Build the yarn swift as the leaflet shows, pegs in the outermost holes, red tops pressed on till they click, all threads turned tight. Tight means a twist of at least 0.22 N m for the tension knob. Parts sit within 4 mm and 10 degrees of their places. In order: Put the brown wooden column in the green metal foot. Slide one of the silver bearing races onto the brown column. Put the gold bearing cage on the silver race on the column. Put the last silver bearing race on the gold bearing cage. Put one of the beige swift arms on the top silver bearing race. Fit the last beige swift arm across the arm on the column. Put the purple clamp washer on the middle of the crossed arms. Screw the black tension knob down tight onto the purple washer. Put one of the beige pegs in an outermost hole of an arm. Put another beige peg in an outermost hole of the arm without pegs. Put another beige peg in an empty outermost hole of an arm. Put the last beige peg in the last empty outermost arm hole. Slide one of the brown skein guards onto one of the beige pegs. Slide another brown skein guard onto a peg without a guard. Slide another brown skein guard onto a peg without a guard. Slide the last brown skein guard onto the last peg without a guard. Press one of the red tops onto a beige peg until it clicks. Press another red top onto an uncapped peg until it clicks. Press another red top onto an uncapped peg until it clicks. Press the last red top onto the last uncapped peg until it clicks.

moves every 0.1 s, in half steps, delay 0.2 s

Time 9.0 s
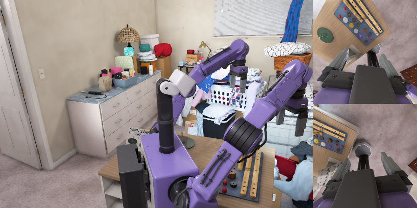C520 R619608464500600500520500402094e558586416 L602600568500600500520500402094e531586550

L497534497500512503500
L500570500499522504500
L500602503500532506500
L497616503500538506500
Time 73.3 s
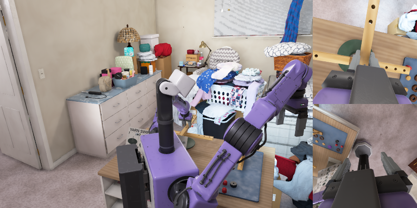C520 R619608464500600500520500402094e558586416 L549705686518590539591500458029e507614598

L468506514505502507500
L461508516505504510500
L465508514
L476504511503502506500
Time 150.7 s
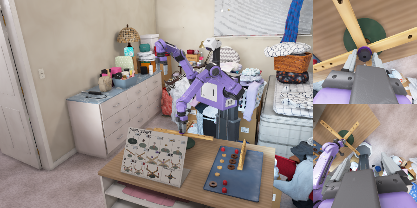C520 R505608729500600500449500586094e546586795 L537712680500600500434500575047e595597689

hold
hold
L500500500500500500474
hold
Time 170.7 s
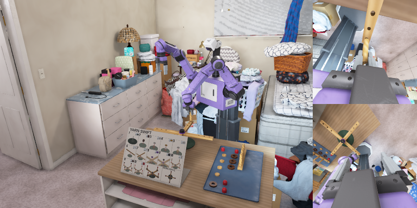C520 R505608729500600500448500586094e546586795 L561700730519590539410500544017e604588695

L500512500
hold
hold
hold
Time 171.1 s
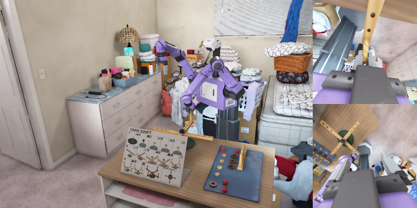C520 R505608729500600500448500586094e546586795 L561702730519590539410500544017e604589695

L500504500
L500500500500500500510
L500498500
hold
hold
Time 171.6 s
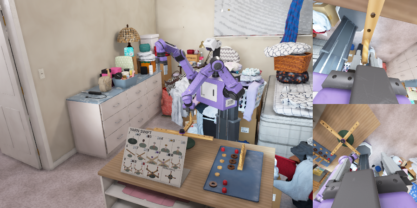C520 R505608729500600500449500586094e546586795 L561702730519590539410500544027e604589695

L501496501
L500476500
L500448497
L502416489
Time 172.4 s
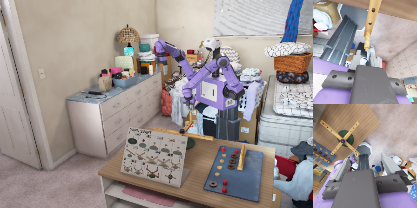C520 R505608730500600500449500586094e546586795 L563683724519590539410499544027e617582693

L540506385500506497500
L544520383500508497500
L549524385500508500500
L552526387500508500500
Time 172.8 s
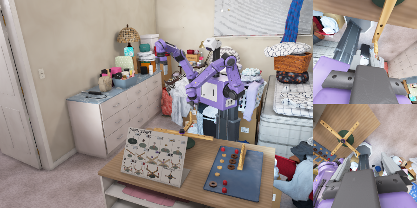C520 R505608729500600500448500586094e546586795 L569683705520590539412500547027e624581684

L556526391499508499503
L559528391499506499500
L562526391499506499500
L565526394499508499500
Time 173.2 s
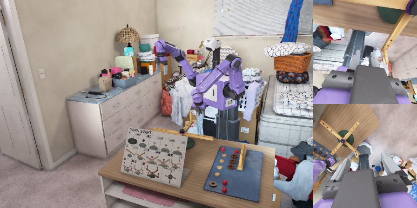C520 R505608729500600500448500586094e546586795 L579687684522590538414499551030e629583675

L569526395497508500504
L572526398497508500500
L575526400499506499500
L578526403499506499500
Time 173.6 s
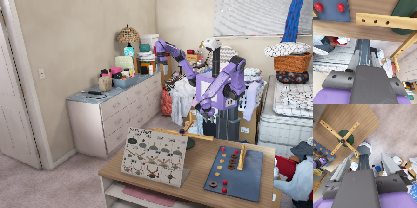C520 R505608729500600500448500586094e546586795 L591692665523590537416499555034e635585668

L579526404499508499500
L584526406499508499500
L587526408499508499500e534520466
L591526412499506499500e524518473
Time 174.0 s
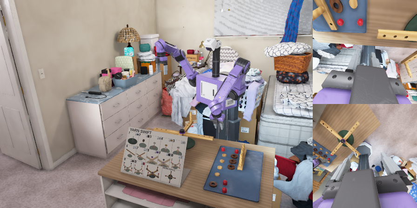C520 R505608729500600500448500586094e546586795 L605696647525590536419499558034e640588662

L591526415499508499500e499510486
L594524418497508497500e473506494
L593522419497508497500e474510490
L585520431e494514483
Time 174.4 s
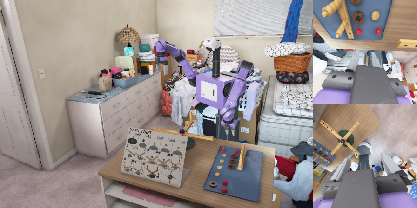C520 R505608729500600500448500586094e546586795 L622701631526590535421499561034e642591658

L573518444497504500500e501516482
L548512465e497510489
L522504485499502499500e496504496
Le496500499
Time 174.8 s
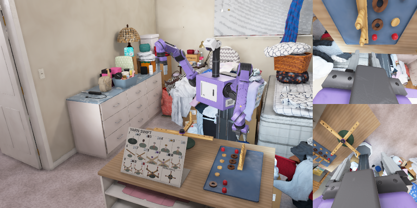C520 R505608729500600500448500586094e546586795 L635705620527590534423499563034e641594655

L499498501
hold
L501504499
L501514499
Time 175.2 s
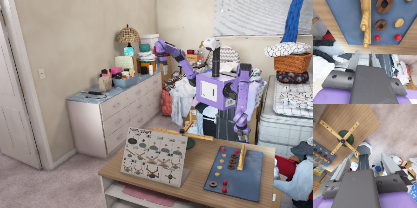C520 R505608729500600500448500586094e546586795 L635704620528590534423500564034e640594655

L500526500500502500500
L500536500
L499542499
L500544500
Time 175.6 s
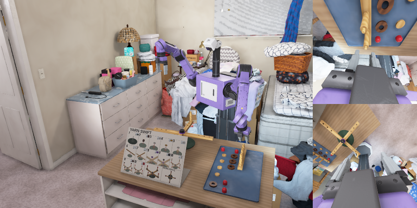C520 R505608729500600500448500586094e546586795 L635708620528590533423500564034e639596653

L500542500
L500542500
L500540500
L500528500
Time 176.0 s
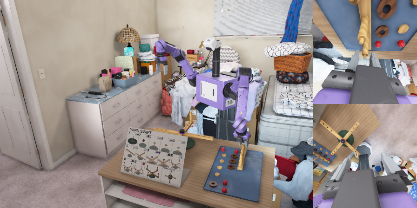C520 R505608729500600500448500586094e546586795 L635717619528590534423500564034e638600649

L500516500
hold
hold
hold
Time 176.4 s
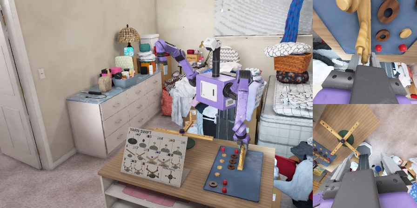C520 R505608729500600500449500586094e546586795 L635721619528590534423500564034e637603647

L499500501500500500473
hold
L500500500
hold
hold
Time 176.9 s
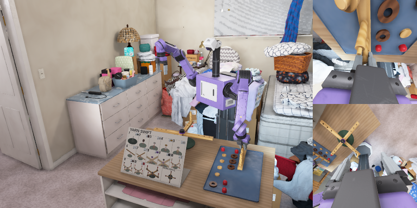C520 R505608729500600500448500586094e546586795 L635721620528590533424500564017e637603647

hold
L500474500
L496446502500502500500
L483422504500512500500
L466418507500522500500
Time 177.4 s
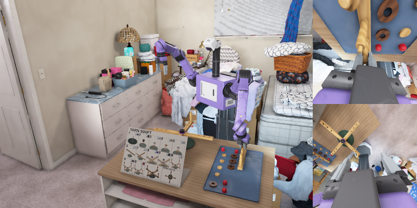C520 R505608729500600500448500586094e546586795 L635716619528590533424500565017e638600649

L451438509500534500500e490466537
L444464511500540500500
L440484510500544500500
L440492510500544500500
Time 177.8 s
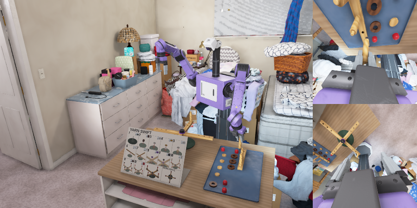C520 R505608730500600500449500586094e546586795 L627704621534590527438500578017e636593656

L440494513500544500500
L438492514500544500500
L438490514500542500500
L438492514500542500500
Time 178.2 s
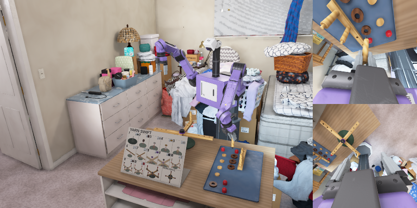C520 R505608729500600500448500586094e546586795 L614703624541590514466500594017e630592659

L438492514500544500500
L440492515501544501500
L438492517501544501500
L440492518500542500500e482500511
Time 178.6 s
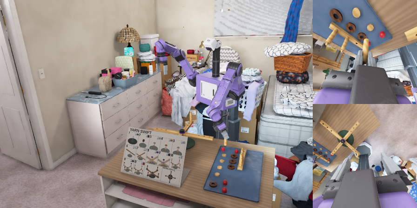C520 R505608729500600500448500586094e546586795 L604701626544590504490500600017e624592662

L440492518500544500500
L440492518500544500500
L440492518500544500500
L439492520499542501500
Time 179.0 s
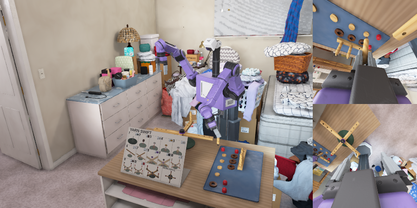C520 R505608729500600500449500586094e546586795 L593700629543590492519500598017e621592665

L440492521500544503500
L440490521501544501500
L442492522500544500500
L442492522500542500500
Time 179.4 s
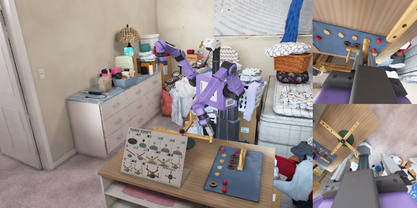C520 R505608729500600500449500586094e546586795 L581698633538590480546500589017e617591668

L440492524500544500500
L439492525500544500500
L439492525500544500500e489504503
L440492527500542500500
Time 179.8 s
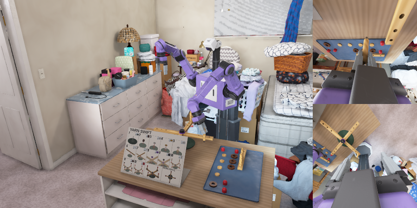C520 R505608729500600500449500586094e546586795 L570697638532590470570500572017e613592670

L442492528501542501500
L442492528500544503500
L442492531500544503500
L442490531500544500500
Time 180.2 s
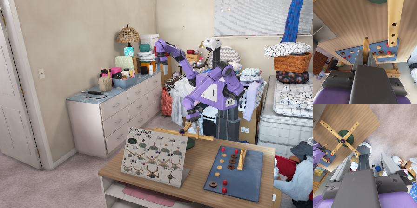C520 R505608729500600500448500586094e546586795 L557695644520590462589500546017e611592671

L442490531500544500500
L442492531500544500500
L442492534500544500500
L444492535500544500500
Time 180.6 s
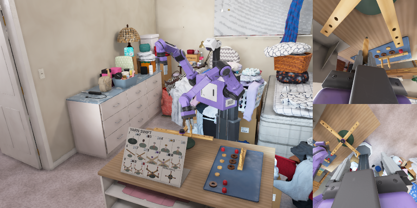C520 R505608729500600500449500586094e546586795 L548694649510590458597500523017e609593672

L444492538499544501500e491510495
L444494538500544503500e491510492
L445496539501544501500e488512492
L445498539501544501500e487512494
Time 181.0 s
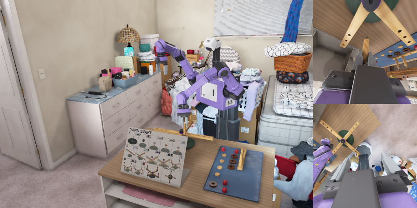C520 R505608729500600500449500586094e546586795 L537692656498590456600500494017e607595672

L445498539500544500500e486516495
L447500541500544500500e484516494
L445500542500544500500e484518494
L447500543501544501500e484518494
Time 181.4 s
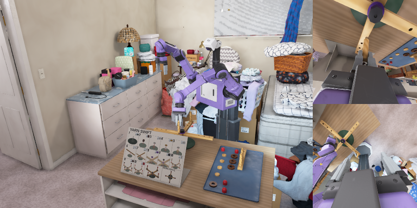C520 R505608729500600500448500586094e546586795 L527692664486590459594499466017e604598671

L448500545500542503500e485520492
L448498545500542503500
L450498546500544500500
L448498548500544500500
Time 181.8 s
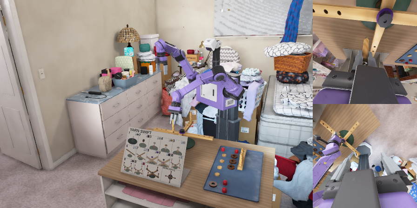C520 R505608729500600500449500586094e546586795 L517692672474590465581500441017e601601670

L450500549500544500500
L450500549501544501500
L451500550501544501500
L453500552501544501500
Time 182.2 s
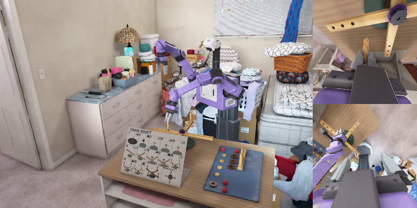C520 R505608729500600500449500586094e546586795 L507692681466590473561499420017e597606669

L454500553499544501500
L454502553499544501500
L453506554501544501500e473544497
L454510553501542501500e473548497
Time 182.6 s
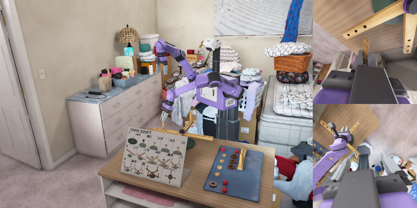C520 R505608729500600500448500586094e546586795 L498692691460590484535499406017e592612669

L461516548501538501500
L469516540500532500500
L483512525500520500500
hold
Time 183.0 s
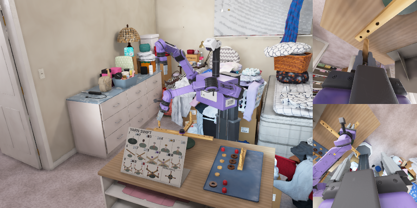C520 R505608729500600500449500586094e546586795 L491695700457590495511500401017e587620669

hold
hold
hold
L490502505
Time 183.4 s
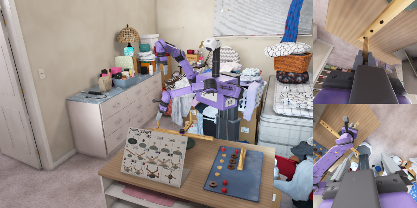C520 R505608729500600500448500586094e546586795 L490696702457590497507500400017e586621670

L485504511
L484504512
L490502508
L496502504
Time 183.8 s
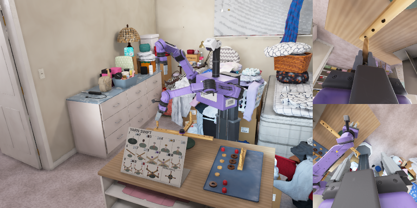C520 R505608729500600500449500586094e546586795 L488696703457590497507500400017e585623672

L499504501
L500506500
L501508499
L500510500
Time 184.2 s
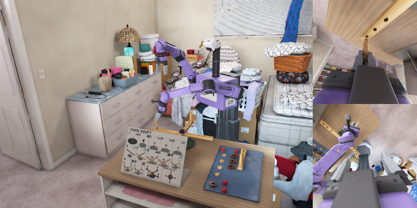C520 R505608729500600500448500586094e546586795 L487697704457590497507500400017e584623672

L500512500
L500508500
hold
hold
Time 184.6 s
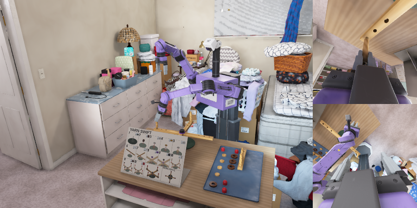C520 R505608729500600500449500586094e546586795 L487699704457590497507500400017e584624672

L500508500
L500514500
L500518500
L500520500
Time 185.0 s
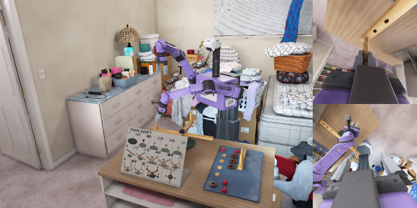C520 R505608729500600500448500586094e546586795 L487699704456590497507500400017e584624672

L500522500
L500524500
L500520500
L500516500
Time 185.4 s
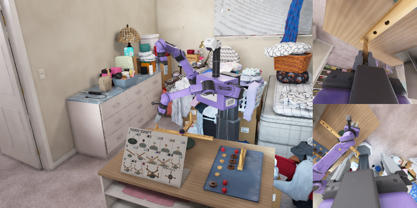C520 R505608729500600500448500586094e546586795 L487702704456590497507500400017e583625673

L500516500
hold
hold
L500508500
L500500500501500499510
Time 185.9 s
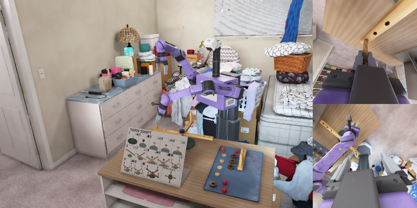C520 R505608730500600500448500586094e546586795 L487702704456590497507500400017e583625673

L500498500
L499496499500500500500
hold
L501494501
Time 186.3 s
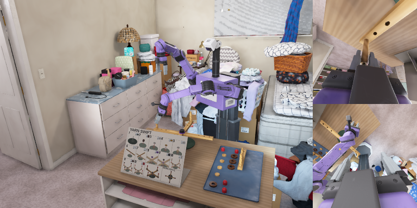C520 R505608729500600500449500586094e546586795 L487702704457590497507500400027e583625673

L501472501
L501444499e511480494
L508412491500496500500e521464489
L519396482500488500500e529450489
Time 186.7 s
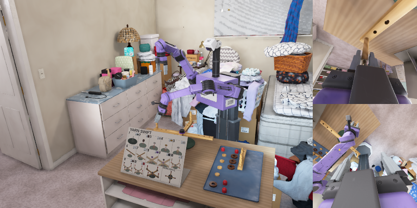C520 R505608729500600500448500586094e546586795 L487695703456590497507500400027e584623672

L541414467500476497500
L560448449501464496500
L569484439501458496500
L572504436501456496500
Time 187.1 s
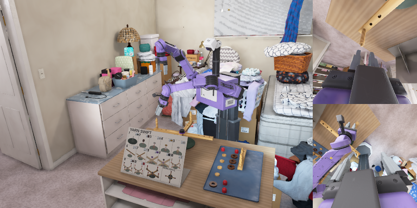C520 R505608729500600500448500586094e546586795 L494681698458590491520500402027e591613669

L574514434501454496500
L574516434501454496500e543468483
L575516436501454496500e542472484
L574516437501454496500e540474485
